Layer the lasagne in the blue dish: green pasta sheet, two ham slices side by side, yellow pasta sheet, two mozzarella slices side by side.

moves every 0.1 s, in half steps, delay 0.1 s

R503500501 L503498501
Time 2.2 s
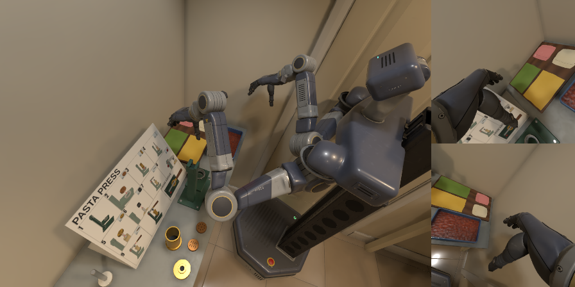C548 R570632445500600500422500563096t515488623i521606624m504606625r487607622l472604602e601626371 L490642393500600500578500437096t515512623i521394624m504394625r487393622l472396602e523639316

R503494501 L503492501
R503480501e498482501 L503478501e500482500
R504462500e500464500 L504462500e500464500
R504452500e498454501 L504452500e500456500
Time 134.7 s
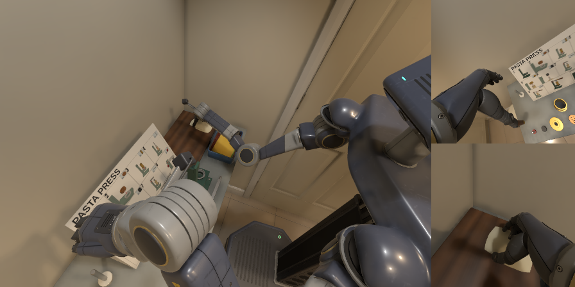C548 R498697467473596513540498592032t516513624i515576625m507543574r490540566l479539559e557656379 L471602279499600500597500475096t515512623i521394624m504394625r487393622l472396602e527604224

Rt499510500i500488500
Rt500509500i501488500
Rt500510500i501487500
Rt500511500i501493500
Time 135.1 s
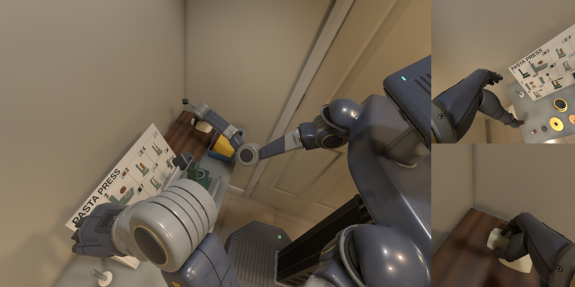C548 R498697467474595513540498592016t515522625i515565626m507543574r490540566l479539559e557656379 L471602279499600500597500474096t515512623i521394624m504394625r487393622l472396602e527604224

Rt500511500i501493499
Rt500506500
Rt500503499i501490498m500500499r500500499
Rt501508497i502486496m500500497r500500497l500500497
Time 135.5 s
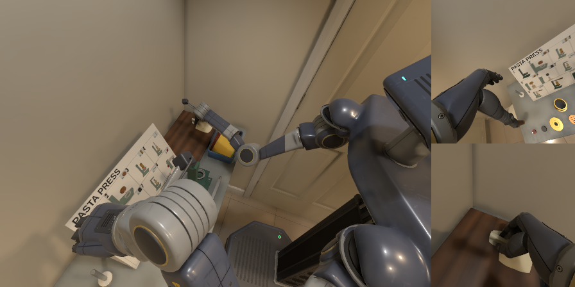C548 R498697467474596513540498592005t515530625i516558625m507543574r490540566l479539559e557656379 L471602279500600500597500475096t515512623i521394624m504394625r487393622l472396602e527604224

Rt501509497i502487496
Rm500500497r500500497
Rt500506498m500500497r500500497l501501498
Rm500500497r500500497l501501498
Rm500500497r500500497l500501498
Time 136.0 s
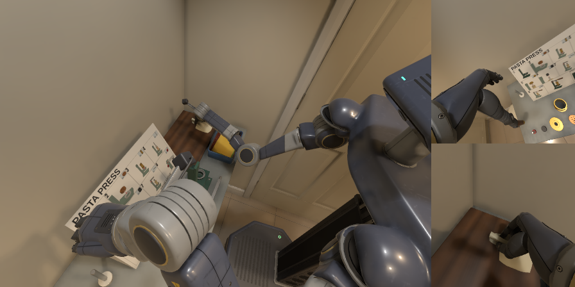C548 R498697467474596513540498592000t516533623i517551624m507544569r490540561l479540555e557656379 L471602279500600500597500475096t515512623i521394624m504394625r487393622l472396602e527604224

R502498502m500500497r500500497l500500498
Rm500500497l500500498
R502496500m500500497r500501498l500501498
R502490500r500501498l500501498
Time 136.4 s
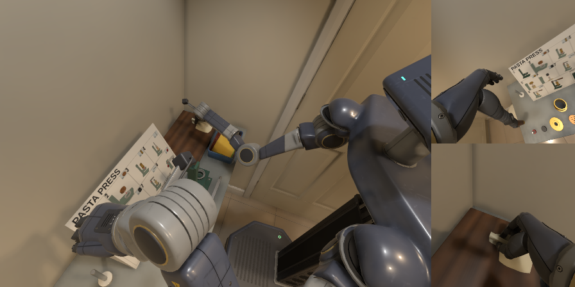C548 R498697467474596513540498592000t516533623i517551624m507544565r490540558l479541553e557656379 L471602279500600500597500475096t515512623i521394624m504394625r487393622l472396602e527604224

R502480500m500501498
R506466497r499501499l500501499e489488491
R508450495m500501499
R515440490r499501499
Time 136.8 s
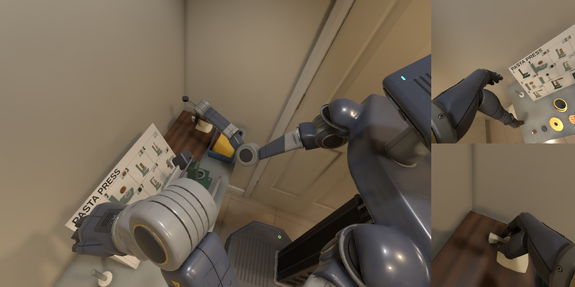C548 R499692467474596513540498592000t516533623i517551624m507545563r490541557l478542551e556655378 L471602280500600500597500474096t515512623i521394624m504394625r487393622l472396602e527604224

R523436485r500502499
R529444485
R527458485
R519476490
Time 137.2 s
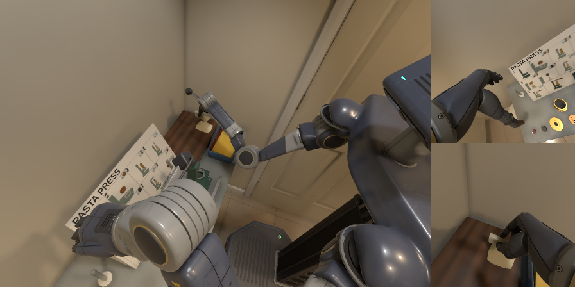C548 R504678463473595513540498592000t516533623i517551624m507545563r490543556l478542551e555654374 L471602279500600500597500475096t515512623i521394624m504394625r487393622l472396602e527604224

hold
R502498500
hold
hold
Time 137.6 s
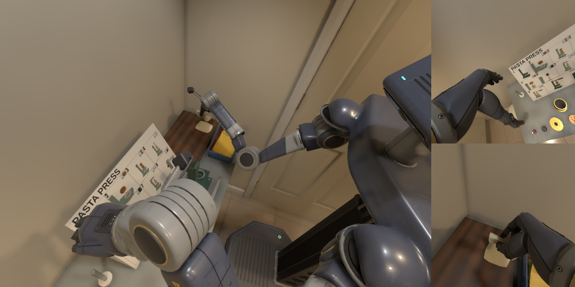C548 R504677463474596513540498592000t516533623i517551624m507545563r490543556l478542551e555655373 L471602279500600500597500475096t515512623i521394624m504394625r487393622l472396602e527604224

hold
R521500490
R540500478500498500500
R558500464500496500500
R570500456
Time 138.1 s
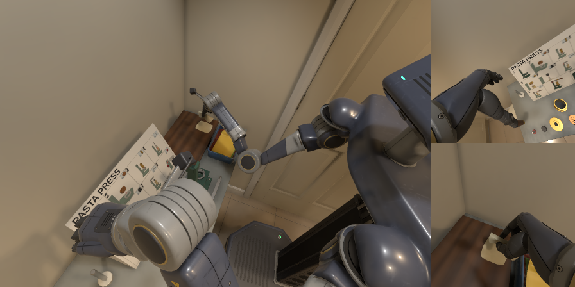C548 R510677459473596513539498592000t516533623i517551624m507545563r490543556l478542551e560660369 L471602280500600500597500475096t515512623i521394624m504394625r487393622l472396602e527604224

R579502451500496500500
R585504449e562544461
R585506449498496500500e569542464
R581512451498496500500e576542476
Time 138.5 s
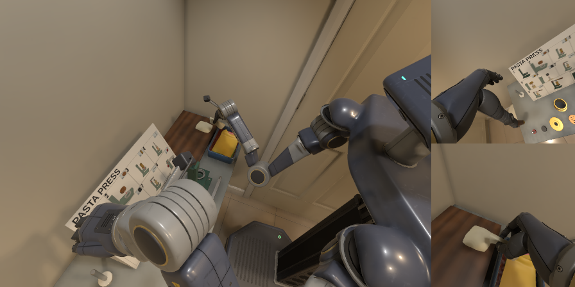C548 R527678448473595513536498593000t516533623i517551624m507545563r490543556l478542551e574670360 L471602279500600500597500475096t515512623i521394624m504394625r487393622l472396602e527604224

R566522461500496498500
R549530471
R530532483498498500500
R515526494498498500500
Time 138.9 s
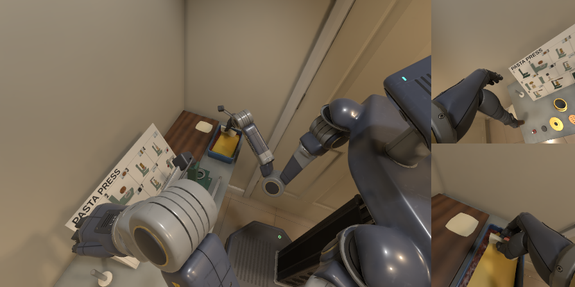C548 R540683440473595512534498594000t516533623i517551624m507545563r490543556l478542551e591677359 L471602279500600500597500475096t515512623i521394624m504394625r487393622l472396602e527604224

R506514499
hold
hold
R502500500
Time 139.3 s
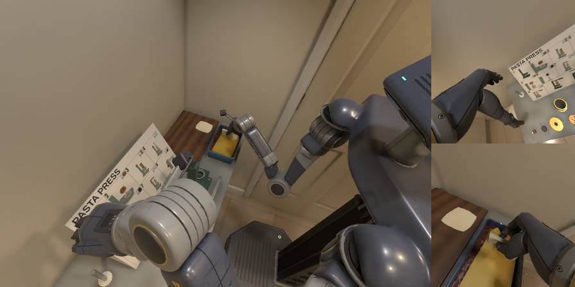C548 R541685439472595511533499594000t516533623i517551624m507545563r490543556l478542551e593678359 L471602279500600500597500475096t515512623i521394624m504394625r487393622l472396602e527604224

hold
Rt500501500i500501500m500500501r500499501l501499501
Rt499484503i498522504m500499505r500499502l500500503
Rt499469502i498540503m500499509r500497506l501498507
Rt499468500m500499505r500498506l500498504
Ri500524498m499500506l500499502
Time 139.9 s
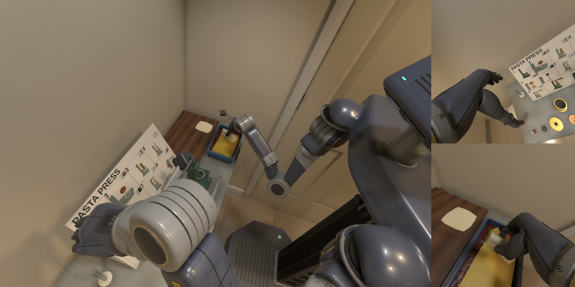C548 R541686439473595511533499594024t515518626i516572628m507544568r490541559l478541554e593678359 L471602279500600500597500475096t515512623i521394624m504394625r487393622l472396602e527604224

Ri500510498r500500502l500500502
Rm500500503r500500502
Rr500500502
Rr500500502l500500501
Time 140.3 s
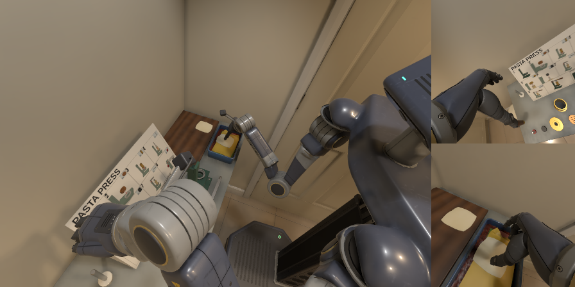C548 R541686439472595511533499594057t515498624i515595626m506544574r490540565l478540558e593678359 L471602279500600500597500475096t515512623i521394624m504394625r487393622l472396602e527604224

R502498502r500500502
R502496502
R502494500l501499501
R502488500
R502484500
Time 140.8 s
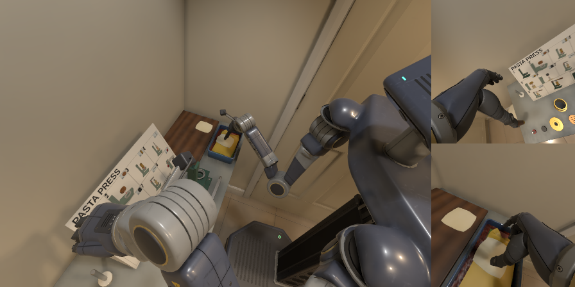C548 R541685439473596511533499594057t515498624i515596626m506544574r490540566l479539560e592678359 L471602279500600500597500475096t515512623i521394624m504394625r487393622l472396602e527604224

R502482500
R502480502
R502482502
R502488500
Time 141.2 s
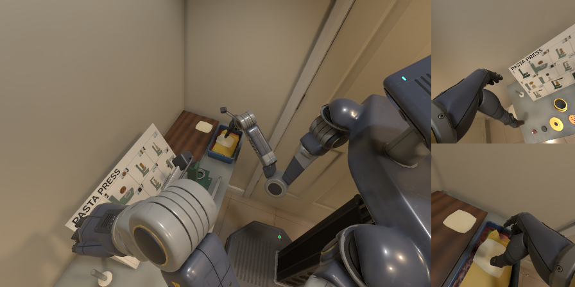C548 R541681439472595511533499594057t515498624i515596626m506544574r490540566l479539560e589677359 L471602279500600500597500475096t515512623i521394624m504394625r487393622l472396602e527604224

R502494500
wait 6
R502500502
hold
hold
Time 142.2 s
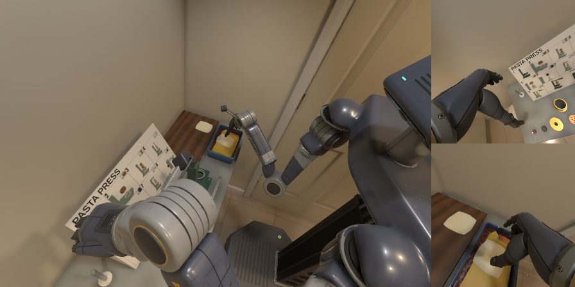C548 R541679439473596511533499594057t515498624i515596626m506544574r490540566l479539560e588676359 L471602279500600500597500475096t515512623i521394624m504394625r487393622l472396602e527604224

R497502488502502500500t501503500i500499500
R491504475502506500500t501511500i500491500
R488506461502508498500t500513500i499489500
R483508454504508498500t500512500i500489500
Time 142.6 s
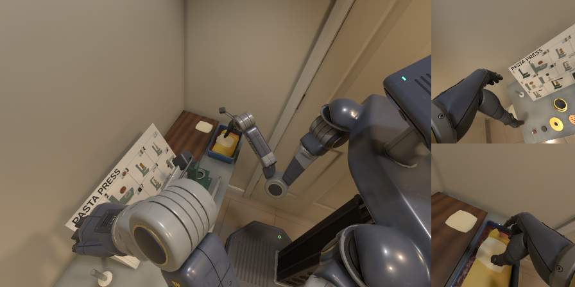C548 R539680435474595513537497593043t515507624i515588626m506544574r490540566l479539560e590677357 L471602279500600500597500475096t515512623i521394624m504394625r487393622l472396602e527604224

R481510450504510498500t500512500i500489500
R480514448504510498500t500511500i500489500
R480520448504510500500t500509500i500488500
R485526453504510500500t500508500i500487500
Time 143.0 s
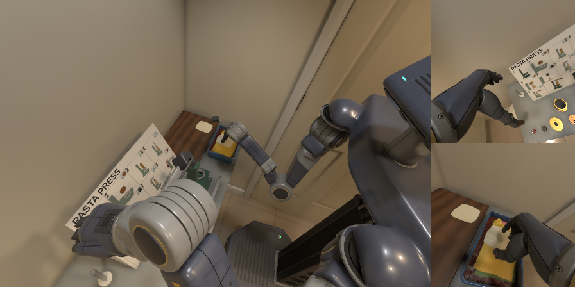C548 R534684423476595519544493590023t515520624i515574626m506544574r490540566l479539560e593677355 L471602279500600500597500475096t515512623i521394624m504394625r487393622l472396602e527604224

R488530467t500509500i500488500
R492532479t500510500i500493500
R497528490t500501500i500495499
R502522498t500505498i501491497m500500499r500500498l500500498
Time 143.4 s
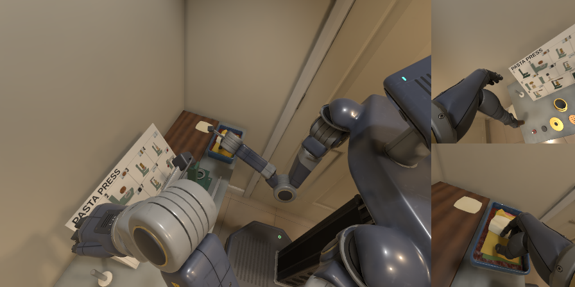C548 R532690418477595521546492589008t515530624i515562626m506544574r490540566l479539560e597678355 L471602279500600500597500475096t515512623i521394624m504394625r487393622l472396602e527604224

R502516500t500500499i500498500m500500501r500500499l500500499
R502512502t501505499i501496499m500500499
R502506502t501509498i501493498m500500497r500501498l500501498
Rt501512497i502489496r500500497l501500497
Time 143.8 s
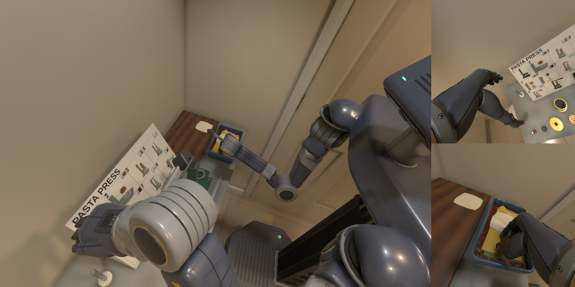C548 R532693418477595520546492589000t516534623i517555624m507544573r490540565l479539558e598679356 L471602279500600500597500475096t515512623i521394624m504394625r487393622l472396602e527604224

R502500500t499496501i499504501m500500502r500500501l500500501
Rt499494503i498510503m500500502l500500502
Rm500500502l500500502
Rl500500501
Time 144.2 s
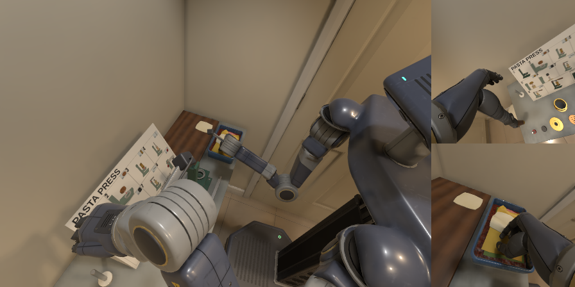C548 R532693418477595520546492589003t515534624i516559625m507544574r490540565l479539559e599679356 L471602279500600500597500475096t515512623i521394624m504394625r487393622l472396602e527604224

Rt500498500
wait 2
R505500506498500500500t500496501i500502500
R507500511496500502500t499487501i499510500
R507500513496500502500t499482500i499513500
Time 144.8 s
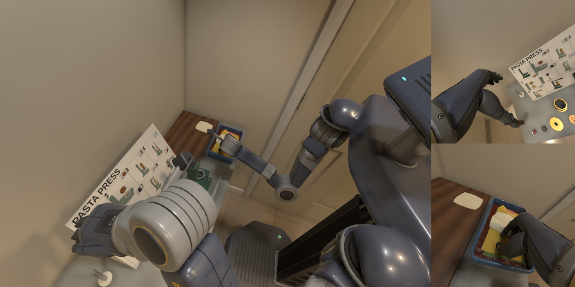C548 R532693418477595519546493589007t515531624i515562625m507544574r490540566l479539559e598679356 L471602279500600500597500475096t515512623i521394624m504394625r487393622l472396602e527604224

R507500511496500500500t500482499i500510500
R507500509t499486499i500505500
R505500508
Rt500496500
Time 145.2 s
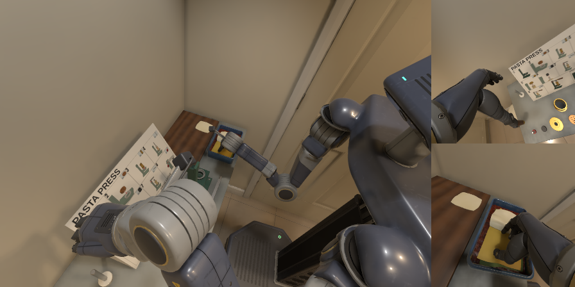C548 R533693420476596517546496589030t515513624i515574625m507544574r490540566l479539559e598679357 L471602279500600500597500475096t515512623i521394624m504394625r487393622l472396602e527604224

Rt500499500
Rt500501500
Rt500503501
Rt500504501
R504498504504500500500t500505501
R505498506508500497500t500505500
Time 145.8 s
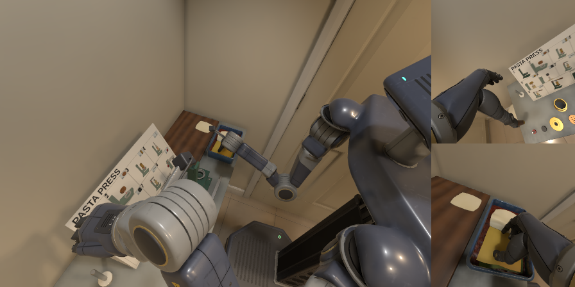C548 R533693421476595518546495589029t515514624i515574626m507544574r490540566l479539559e598679357 L471602279500600500597500475096t515512623i521394624m504394625r487393622l472396602e527604224

R505500508508500497500t500505500
R507500509504500498500
R507496509t500504500
R505490508e491496491
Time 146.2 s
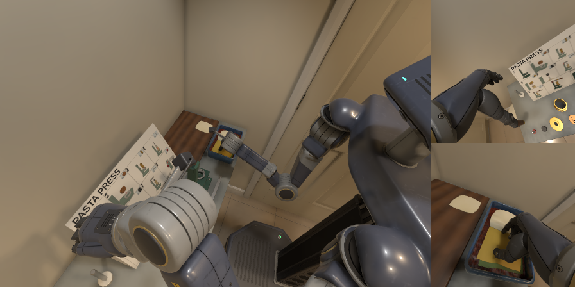C548 R534692422478595521545491589025t515519625i515574626m507544574r490540566l479539559e599679357 L471602279500600500597500475096t515512623i521394624m504394625r487393622l472396602e527604224

R502482504t500501500e487494487
R502478500t500499500
R502484500
hold
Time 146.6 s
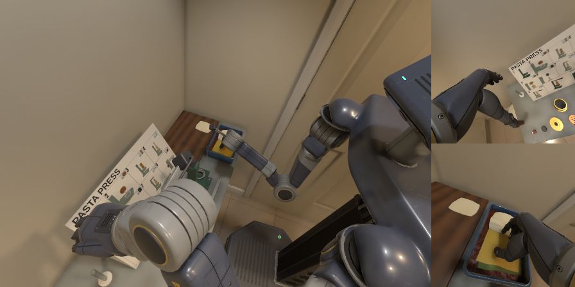C548 R535689423478595521545491589024t515520625i515574626m507544574r490540566l479539559e596678355 L471602279500600500597500475096t515512623i521394624m504394625r487393622l472396602e527604224

hold
hold
R497482510t500492500i500508500
R490466523500498502500t500484500i500516500
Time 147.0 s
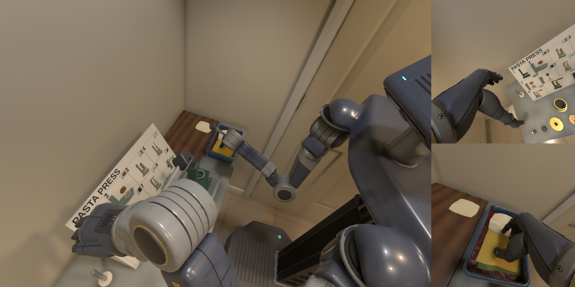C548 R534688423478595522546490589025t515519625i515574626m507544574r490540566l479539559e596678355 L471602279500600500597500475096t515512623i521394624m504394625r487393622l472396602e527604224

R476464541498496502500t500480500i500520500
R464470560496496502500
R452484578496494502500
R445500586496492502500
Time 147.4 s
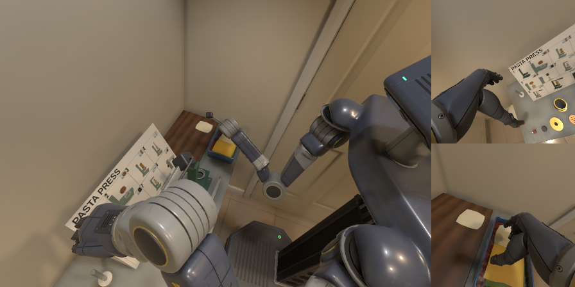C548 R526681436476595518543493590056t515498625i515595626m507544574r490540566l479539559e579672355 L471602279499600500597500475096t515512623i521394624m504394625r487393622l472396602e527604224

R443514589496494502500
R447522584496494502500
R453528571496494504500
R462532558498494504500
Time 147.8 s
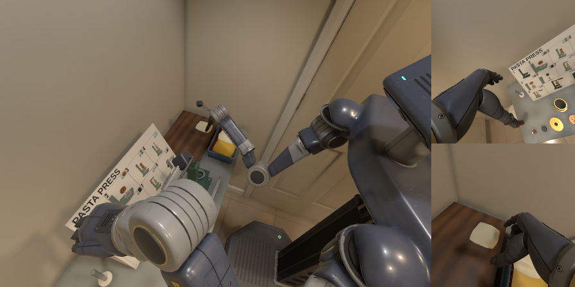C548 R514685454474596514538497592057t515498625i515596626m507544574r490540566l479539559e565664365 L471602279499600500597500475096t515512623i521394624m504394625r487393622l472396602e527604224

R472528541498496502500
R481520528498498502500
R492510515
hold
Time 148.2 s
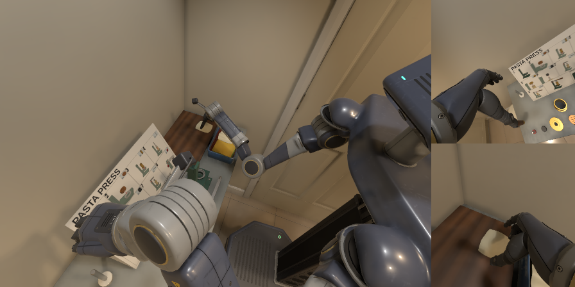C548 R509689461473596512536498593057t515498625i515596626m507544574r490540566l479539559e562662370 L471602280499600500597500475096t515512623i521394624m504394625r487393622l472396602e527604224

hold
R502500498
hold
hold
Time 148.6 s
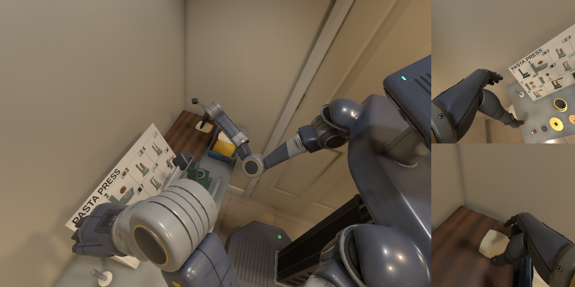C548 R509690460473595512536498593057t515498625i515596626m507544574r490540566l479539559e562662370 L471602279499600500597500475096t515512623i521394624m504394625r487393622l472396602e527604224

R502500498
hold
hold
hold
R502510502
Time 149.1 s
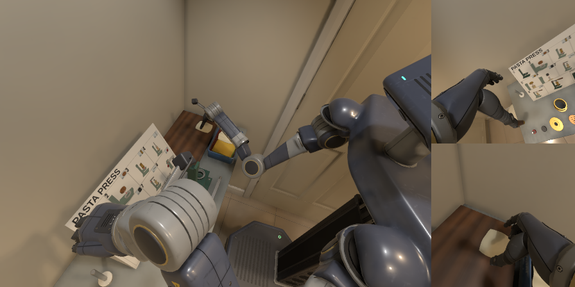C548 R509690460473595512536498593057t515498625i515596626m507544574r490540566l479539559e562662370 L471602279500600500597500475096t515512623i521394624m504394625r487393622l472396602e527604224

R502522502
R502528502
R502526502500502500500
R502520502
